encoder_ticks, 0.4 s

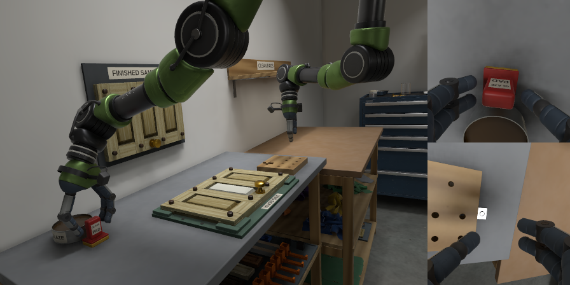R joints 34 -2 97 14 -110 44, 391 -439 102, 9 -33 -94, 23 -91 35, 42, tips 0 -30 145, 12 29 146, -12 29 147. L joints 6 27 47 -38 -73 -84, 598 336 38, 0 -6 -100, -1 100 -6, 49, tips 0 34 146, 12 -32 147, -12 -32 147. Torso joints 836. Base. Camera 3 678 320, 56 -81 -19, -83 -55 -9
2438,2024,3157,2207,800,2550,42,0,-30,145,12,29,146,-12,29,147,2120,2353,2577,1611,1213,1087,49,0,34,146,12,-32,147,-12,-32,147,836,0,0,2048

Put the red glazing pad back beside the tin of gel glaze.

2438,2024,3157,2207,800,2550,42,0,-30,145,12,30,146,-12,29,147,2120,2363,2540,1605,1235,1106,48,0,31,146,12,-31,147,-12,-31,147,836,0,0,2048
